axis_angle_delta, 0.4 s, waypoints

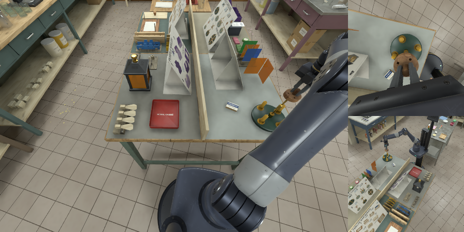R 571 -293 1097, 0 1 -100, -76 -65 -1, 18. Base. Camera 9 167 1590, 53 11 -84, 21 -98 0

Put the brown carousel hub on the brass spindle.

position: 0.0 0.0 -0.1; rotation: -0.24 -0.58 -0.78 0.6; gripper: 3.8
base: 0.0 -0.1 0.0
